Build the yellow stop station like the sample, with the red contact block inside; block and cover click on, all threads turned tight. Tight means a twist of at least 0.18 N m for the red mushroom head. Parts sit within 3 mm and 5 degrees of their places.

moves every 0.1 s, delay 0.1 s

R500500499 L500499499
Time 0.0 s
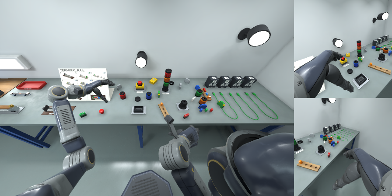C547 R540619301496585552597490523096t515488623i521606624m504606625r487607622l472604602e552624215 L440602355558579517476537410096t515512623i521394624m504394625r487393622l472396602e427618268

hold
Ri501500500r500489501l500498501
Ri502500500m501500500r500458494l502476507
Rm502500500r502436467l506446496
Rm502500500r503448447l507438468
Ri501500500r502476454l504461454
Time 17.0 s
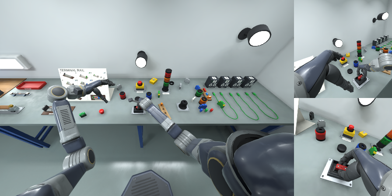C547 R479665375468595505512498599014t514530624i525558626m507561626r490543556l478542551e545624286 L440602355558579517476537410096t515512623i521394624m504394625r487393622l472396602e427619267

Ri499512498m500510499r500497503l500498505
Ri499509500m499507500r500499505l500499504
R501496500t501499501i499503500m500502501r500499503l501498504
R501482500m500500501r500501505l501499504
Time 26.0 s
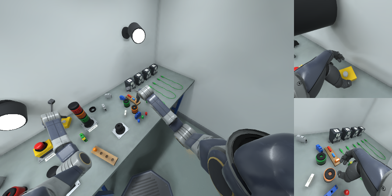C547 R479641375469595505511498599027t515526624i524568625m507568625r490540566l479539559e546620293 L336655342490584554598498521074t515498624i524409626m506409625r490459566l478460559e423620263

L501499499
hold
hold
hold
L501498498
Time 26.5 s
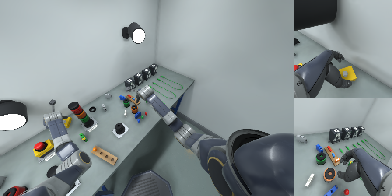C547 R479641375469595505511498599027t515526624i524568625m507568625r490540566l479539559e546620293 L336657342489584554598498522074t515498624i524409626m506409625r490459566l478460559e423620263

L502498498
hold
hold
hold
L500510500
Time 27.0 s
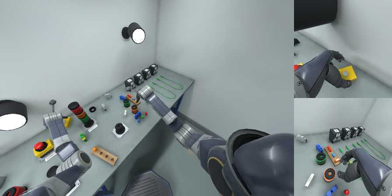C547 R479641375469595505511498599027t515526624i524568625m507568625r490540566l479539559e546620293 L336656342489584554598498522074t515498624i524409626m506409625r490459566l478460559e423620263

L499522501
L499527501500501500500
L500526500
L500522499
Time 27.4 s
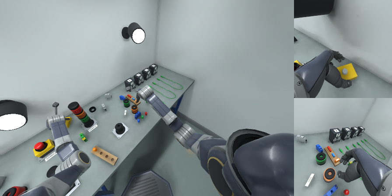C547 R479641375469595505511498599027t515526624i524568625m507568625r490540566l479539559e546620293 L336664342490584554598498521074t515498624i524409626m506409625r490459566l478460559e422620263

L501515499
L501507499
Lr500501500
hold
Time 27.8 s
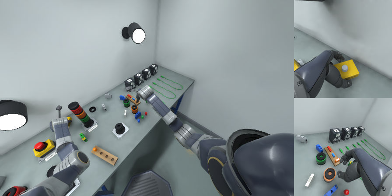C547 R479641375469595505511498599027t515526624i524568625m507568625r490540566l479539559e545620293 L335671343489584554598499521074t515498624i524409626m506409625r490459566l478460559e421620263

hold
hold
hold
L501497498
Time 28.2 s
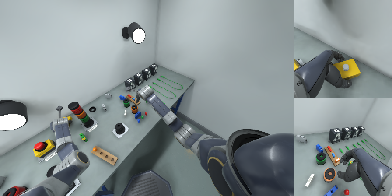C547 R479641375469595505511498599027t515526624i524568625m507568625r490540566l479539559e546620293 L336672343490584554598498521074t515498624i524409626m506409625r490460566l478460559e421619263

hold
hold
L501499499
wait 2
L501499501500501500500t500494500i500504500m500505500
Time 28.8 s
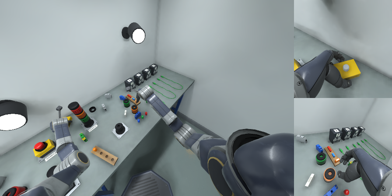C547 R479641375469595505511498599027t515526624i524568625m507568625r490540566l479539559e546620293 L336672342490584554598498521074t515498624i524409626m506409625r490460566l478460559e421620263

L501499503500503500500
Li500504500m501505500
Lt500495500i500504500m501505500
Lt500495500i500505500m500505500
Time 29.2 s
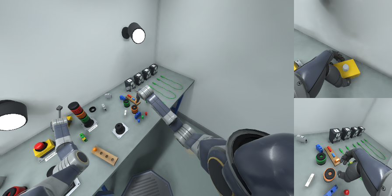C547 R479641375469595505511498599027t515526624i524568625m507568625r490540566l479539559e546620293 L336672343491584554598498519064t515492624i524413626m506414625r490460566l478460559e420619263

Lm500505500
Lt500496500i500505500m500505500
Lt500501500i500505500m500501500
Li500505500
Lt500496500i500501500m500502500
Lt500486499i499504500m500506499r500499498l501500499
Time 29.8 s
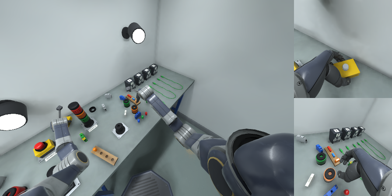C547 R479641375469595505511498599027t515526624i524568625m507568625r490540566l479539559e546620293 L336672343491584554598498519057t515491624i524420626m506418625r490460566l478460559e420619263

Lt501478497i499507499m500510498r500500497l501500497
Lt501477497i499510499m500511498
Lt501477496i499512498m499513497r500500497
Lr500500497l500500498
Ll500500498
Lr500500497l500500498
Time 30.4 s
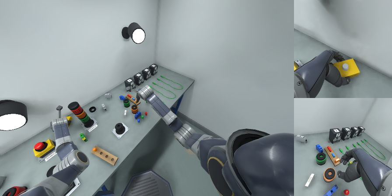C547 R479641375469595505511498599027t515526624i524568625m507568625r490540566l479539559e546620293 L336672343491584554598498519053t515487624i523420625m506420625r490460562l479460556e420619263

Ll500499498
L501499500
L501500500r500499497l500499498
hold
hold
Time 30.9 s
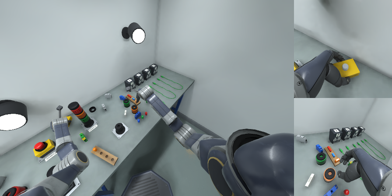C547 R479641375469595505511498599027t515526624i524568625m507568625r490540566l479539559e546620293 L336672344491584554598498518053t515488624i523420625m506420625r490460558l478459553e420619263

R514497494501504500500 L501483499r499499499l500499499
R528494489502508499500 L501465498
R540492484503511498500 L505452496500502500500
R546491481504513497500 L510449491500505500500r500498499l500500499
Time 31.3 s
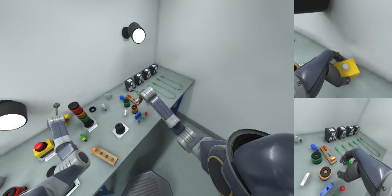C547 R487639372470595510519496598027t515526624i524568625m507568625r490540566l479539559e548622289 L336662343491584554598498518053t515488624i523420625m506420625r490459557l478458552e422620263

R549491481503513497500 L518454483500506500500
R549491481503513497500 L526463475500506500500
R549491482503514497500 L532473470500506500500
R548491482503514497500 L535481466500505500500
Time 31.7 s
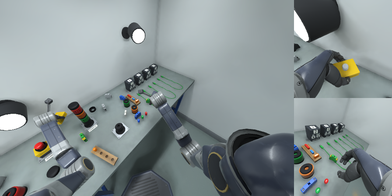C547 R508635364477595520538490592027t515526624i524568625m507569625r490540566l479539559e551628276 L345644335496584554599499510053t515488624i523420625m506420625r490457556l478458551e427624258

R549490481503514496500 L538488464500505500500
R549491481502514496500 L538491463500505500500
R548491482502514496500 L538491463500505499500
R548491482502514496500 L538491463500505499500
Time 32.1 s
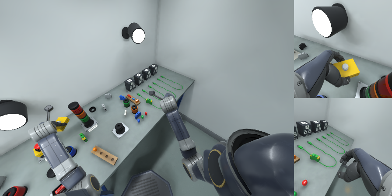C547 R529631357487595528556484581027t515526624i524568625m507569625r490540566l479539559e551632264 L361639320499584555600499503053t515488624i523420625m506420625r490457556l478458551e435631243

R547491482502514496500 L537490463500506499500
R547491482502514496500 L536487463500506500500
R547491482502513496500 L533482464500507500500
R545491483501513496500 L527478469500508499500
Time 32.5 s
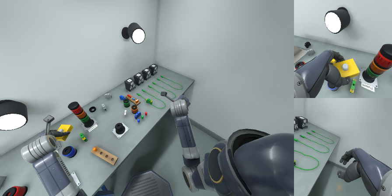C547 R550627349498595532571478567027t515526624i524568625m507569625r490540566l479539559e549633255 L377633304504584554600499494053t515488624i523420625m506420625r490457556l478458551e443634226

R536493486501511496500 L511477481500508499500
R525495491501508497500 L497480495500507500500
R513498495 L493488501
R504499498
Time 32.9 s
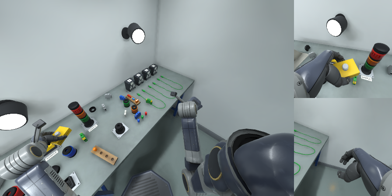C547 R564625344507594534578474556027t515526624i524568625m507569625r490540566l479539559e547634252 L380624298510584554599499483053t515488624i523420625m506420625r490457556l478458551e444634224

hold
hold
hold
hold
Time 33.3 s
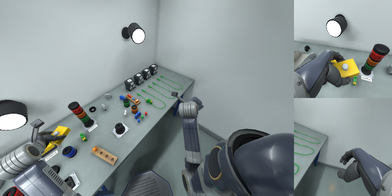C547 R565624344507594534578474556027t515526624i524568625m507569625r490540566l479539559e547634251 L380624298510584554599499483053t515488624i523420625m506420625r490457556l478458551e444634226

L499500500
L499501500
hold
hold
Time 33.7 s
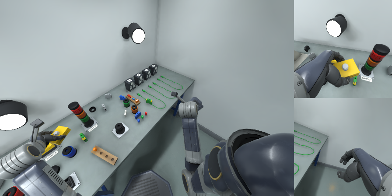C547 R564625344507594533578474556027t515526624i524568625m507569625r490540566l479539559e547634251 L380625298510584554599499483053t515488624i523420625m506420625r490457556l478458551e444634226

hold
B499500503
B496499512
B491497526
B487495539
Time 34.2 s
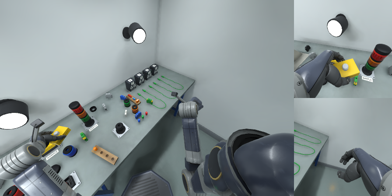C547 R564625344507594533578474557027t515526624i524568625m507569625r490540566l479539559e547634251 L380625298510584554599499483053t515488624i523420625m506420625r490457556l478458551e444634225

B484493550
B481492560
B478491567
B476491572
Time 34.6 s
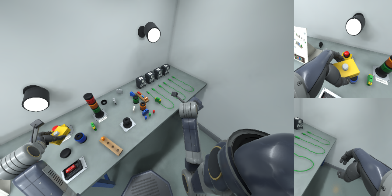C547 R565624344507594533578474556027t515526624i524568625m507569625r490540566l479539559e547634251 L380625298510584554599499483053t515488624i523420625m506420625r490457556l478458551e444634225

B476490574
B477490574
B478490571
B479491565
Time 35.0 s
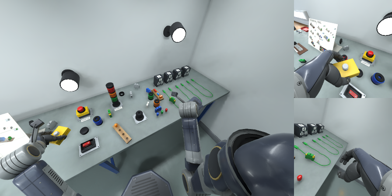C547 R565624344507594534578474556027t515526624i524568625m507569625r490540566l479539559e547634251 L380625298510584554599499483053t515488624i523420625m506420625r490457556l478458551e444634226

B481493557
B484494548
B488496537
B493497523
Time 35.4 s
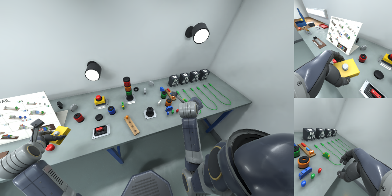C547 R564625344507594533578474556027t515526624i524568625m507569625r490540566l479539559e547634252 L380625298510584554599499483053t515488624i523420625m506420625r490457556l478458551e443634226

B497499510
hold
hold
hold
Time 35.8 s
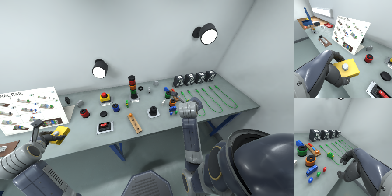C547 R564625344507594533578474556027t515526624i524568625m507569625r490540566l479539559e547634251 L380625298510584554599499483053t515488624i523420625m506420625r490457556l478458551e443634226

hold
hold
hold
hold
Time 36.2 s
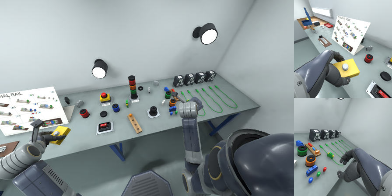C547 R564625344507594533578474556027t515526624i524568625m507569625r490540566l479539559e547634251 L380625298510584554599499483053t515488624i523420625m506420625r490457556l478458551e444634226

L506503505500505500500
L511506512500510500500
L516509517500514500500
L519510520500516500500
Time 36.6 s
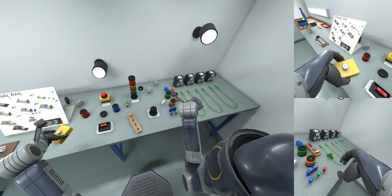C547 R564625344507594533578474556027t515526624i524568625m507569625r490540566l479539559e547634251 L382626301514584553597499476053t515488624i523420625m506420625r490457556l478458551e444634225

L520511521500517500500
L520511521501517500500
L520511521501518500500
L520511521500518500500
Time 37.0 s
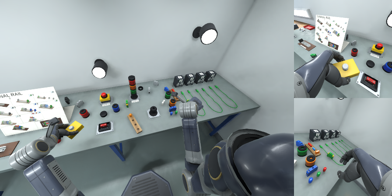C547 R564625344507594533578474556027t515526624i524568625m507569625r490540566l479539559e547634251 L391631310527584548588499453053t515488624i523420625m506420625r490457556l478458551e444634225

L520511522500517500500
L520511522500517500500
L520511522500517500500
L520511522501517500500
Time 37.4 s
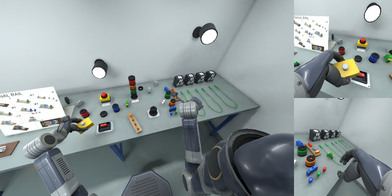C547 R564625344507594533578474556027t515526624i524568625m507569625r490540566l479539559e547634251 L400636319539584538572498431053t515488624i523420625m506420625r490457556l478458551e442634229

L520511521501517500500
L520511521500517500500
L518514519500517500500
L514517515500517500500
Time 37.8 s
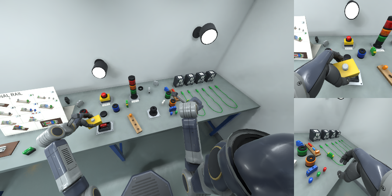C547 R564625344507594533578474556027t515526624i524568625m507569625r490540566l479539559e547634251 L410642329547584527552499415053t515488624i523420625m506420625r490457556l478458551e439633235

L510521511500517500500
L506523507500516500500
L503524503500511500500
L501521500501506500500
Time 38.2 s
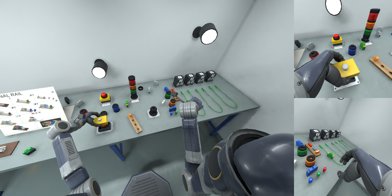C547 R564625344507594533578474556027t515526624i524568625m507569625r490540566l479539559e547634251 L415651334553584514528498404053t515488624i523420625m506420625r490457556l478458551e436632241

L501512499
L500504499500500500500t500477497m500512498
hold
hold
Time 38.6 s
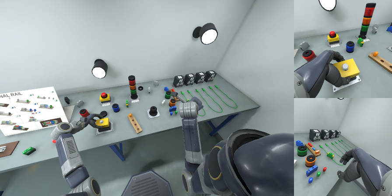C547 R564625344507594533578474556027t515526624i524568625m507569625r490540566l479539559e547634251 L415657334554584511523499403053t515488624i523420625m506420625r490457556l478458551e436632241

hold
hold
L500498499
hold
hold
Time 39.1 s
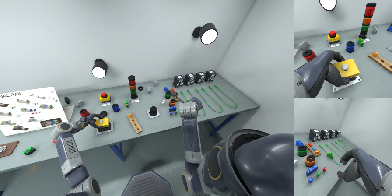C547 R564625344507594533578474556027t515526624i524568625m507569625r490540566l479539559e547634251 L415657334554584511523498403053t514488624i523421625m506420626r490457556l478458551e436632241

hold
L499505499500499500500
L499511499500498500500t502476496
L499513498500498500500
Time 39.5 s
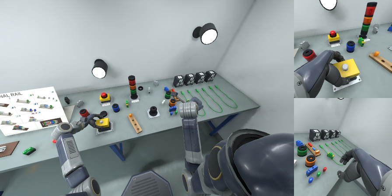C547 R564625344507594533578474556027t515526624i524568625m507569625r490540566l479539559e547634251 L415658334554584512524498403053t514488624i523421625m506420626r490457556l478458551e436632241

L500512498
L501510499
L501507499
L500503499
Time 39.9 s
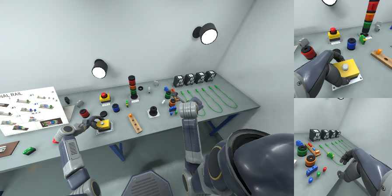C547 R564625344507594533578474556027t515526624i524568625m507569625r490540566l479539559e547634251 L415663334553584512525498403053t514488624i523421625m506420626r490457556l478458551e437632240

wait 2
Lt503461489i499518497m500519494r500500501l501500501
L500501499t506443476i498529493m499529489
L500503499t507439471i497532491m499531487
L501505500t507439470i497533490m499533487r500500499
L501508500
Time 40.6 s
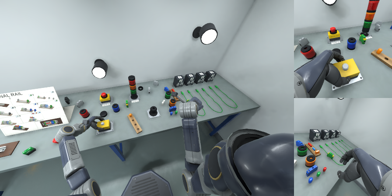C547 R564625344507594533578474556027t515526624i524568625m507569625r490540566l479539559e547634251 L414664334553584513525498403051t515487624i523421625m506420625r490457557l478458551e437632240

L501510500l500500499
L501512499
L501514499
L502515499
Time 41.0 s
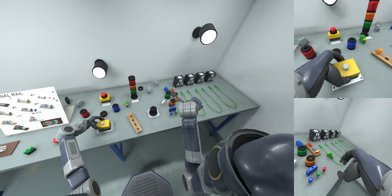C547 R564625344507594534578474556027t515526624i524568625m507569625r490540566l479539559e546634252 L414665335554583513525499403051t517487625i524422625m508421625r490457556l478458551e436632241

L502515499
L502515499
hold
L502511499
L502507499
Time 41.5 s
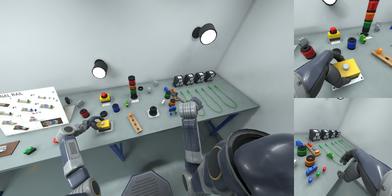C547 R564625344507594534578474556027t515526624i524568625m507569625r490540566l479539559e546634252 L413665335554583513525499403051t517488624i524423625m508422625r490457556l478458551e436632242

L502504499
L502501499
L502498499
L502496499
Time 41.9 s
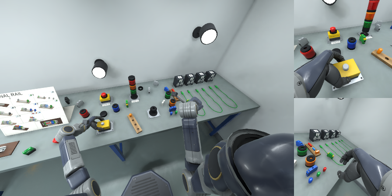C547 R564625344507594533578474556027t515526624i524568625m507569625r490540566l479539559e547634251 L414664334553584512525498403051t516488624i524423625m508422625r490457556l478458551e436632241

hold
L501496499
hold
hold
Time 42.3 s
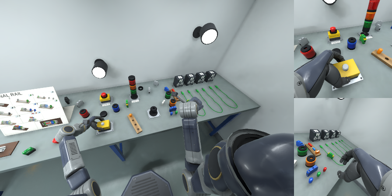C547 R565624343507594533578474556027t515526624i524568625m507569625r490540566l479539559e547634251 L415664334553584512526498403051t515488624i523422625m507422625r490457556l478458551e437632239

L501498499t506449483i498524494m498524492
L501499499t502481498i499508499m499509498
Lt500501500i500499500m501500500
Lt500502500i500498500m501498500
Lt500503499i500497500m501497500
Lt500503499i500496500m500496500
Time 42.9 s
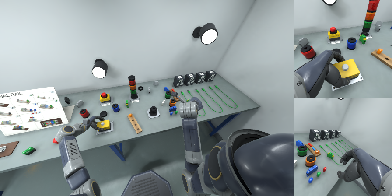C547 R565624344507594533578474556027t515526624i524568625m507569625r490540566l479539559e547634251 L415664334553584513526498403056t514491624i523420625m507420625r490457556l478458551e437632240

Lt501510499i500488500m500489500r500502504l500501504
Lt501506500i500491500m500491500r500501504l500501503
L500501498t500502501i500496500m499496500r500502507l501502506
L500502498r500501506l500501503
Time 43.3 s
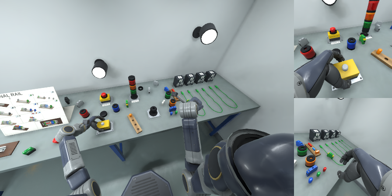C547 R564625344507594533578474556027t515526624i524568625m507569625r490540566l479539559e547634251 L415664334553584513525498403073t515498623i523410625m507411625r490459559l478459553e437632240

L500501499t500497501r500500506
Lr500500505l500500502
Lr499500505
Lt500499500
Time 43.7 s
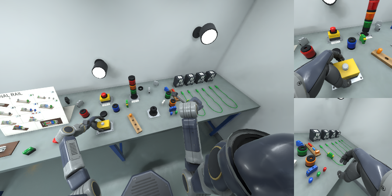C547 R564625344507594533578474556027t515526624i524568625m507569625r490540566l479539559e547634251 L415665334553584513526498403070t515496624i523411625m506411625r490459565l478460557e437632240

L501491499l501500502
L501477499500500501500
L500466498501496503500r500500499
L500461496502489505500
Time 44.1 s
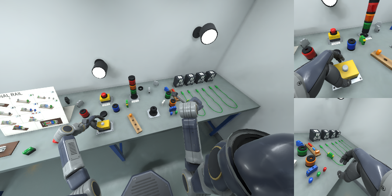C547 R564625344507594533578474556027t515526624i524568625m507569625r490540566l479539559e547634251 L415660334553584513526498403069t515495624i523411625m506411625r489460569l479461559e437632240

L500466493502485506500r501500498
L499475491502484507500r501500498
L498484490501484507500
L497491488501485507500r500500499
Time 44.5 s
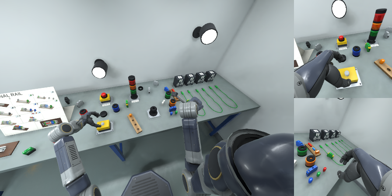C547 R564625344507594533578474556027t515526624i524568625m507569625r490540566l479539559e547634251 L414646332541588525544504410069t515495624i523411625m506411625r490460567l479460559e440633234

L495495487501485508500
L495497486500484508500
L495497485500484508500
L495497484500484508500
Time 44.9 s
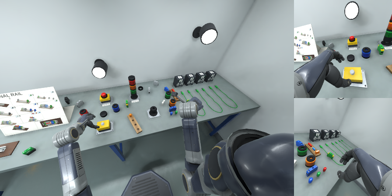C547 R564625344507594533578474556027t515526624i524568625m507569625r490540566l479539559e547634251 L411643327524591533563511423069t515495624i523411625m506411625r490460566l479460559e443634224

L495497483499484507500
L494497483498484507500
L493497483498485508500
L493497484498485508500
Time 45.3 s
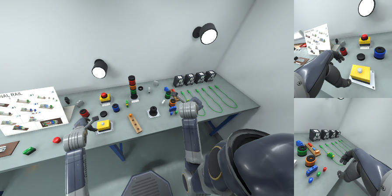C547 R564625344507594533578474556027t515526624i524568625m507569625r490540566l479539559e547634251 L408642320505593536578519440069t515495624i523411625m506411625r490460566l479460559e444633217

L494497486498486506500
L496497489498489505500
L497498493498493503500
L499499497
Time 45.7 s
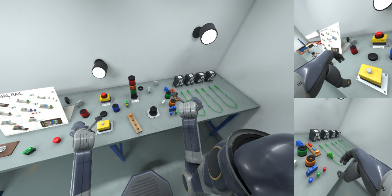C547 R564625344507594533578474556027t515526624i524568625m507569625r490540566l479539559e547634251 L405641315489594533586526457069t515495624i523411625m506411625r490460566l479460559e443633215

hold
hold
B502498497
B506494488
